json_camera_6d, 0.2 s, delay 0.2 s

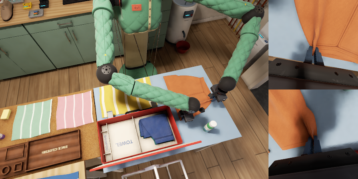R 326 187 1031, 3 48 87, 23 85 -48, 7. L 556 69 1087, 3 49 87, -22 -85 48, 8. Base. Camera 1836, -3 -49 -87
{"right": {"position": [0.326, 0.187, 1.031], "rotation": [0.974, -0.213, 0.083, 0.226, 0.848, -0.479], "gripper": 0.007}, "left": {"position": [0.556, 0.069, 1.087], "rotation": [-0.974, 0.211, -0.083, -0.225, -0.846, 0.484], "gripper": 0.008}, "base": [0.000, 0.000, 0.000]}

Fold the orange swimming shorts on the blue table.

{"right": {"position": [0.325, 0.183, 1.024], "rotation": [0.974, -0.212, 0.085, 0.227, 0.848, -0.478], "gripper": 0.004}, "left": {"position": [0.556, 0.067, 1.086], "rotation": [-0.974, 0.213, -0.080, -0.225, -0.848, 0.481], "gripper": 0.007}, "base": [0.000, 0.000, 0.000]}
